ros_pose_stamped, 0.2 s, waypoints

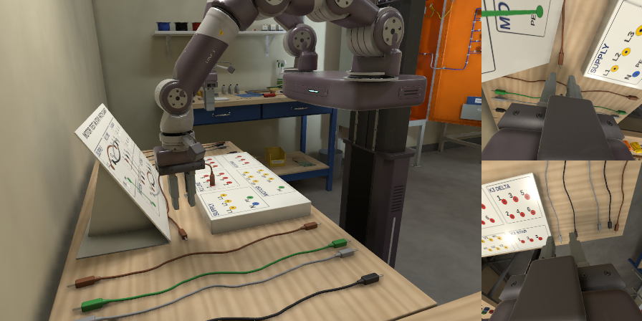R 372 -297 1035, 0 -1 -100, 1 -100 1, 30. L 561 236 915, 0 0 -100, -100 -8 0, 24. Base. Camera 635 876 1210, -29 -90 -31, -95 32 -3
right_pose: {position: {x: 0.3723, y: -0.2969, z: 1.0346}, orientation: {x: 1.000, y: 0.006, z: 0.002, w: 0.003}}
right_gripper: {position: 0.0297}
left_pose: {position: {x: 0.5605, y: 0.2361, z: 0.9155}, orientation: {x: 0.734, y: -0.680, z: -0.002, w: 0.000}}
left_gripper: {position: 0.0237}
base: {forward: 0.0000, left: 0.0000, turn_left: 0.000}

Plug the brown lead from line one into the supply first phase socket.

right_pose: {position: {x: 0.3724, y: -0.2971, z: 1.0345}, orientation: {x: 1.000, y: 0.006, z: 0.002, w: 0.002}}
left_pose: {position: {x: 0.5668, y: 0.2205, z: 0.8894}, orientation: {x: 0.754, y: -0.657, z: -0.003, w: 0.000}}
left_gripper: {position: 0.0238}
base: {forward: 0.0000, left: 0.0002, turn_left: 0.000}
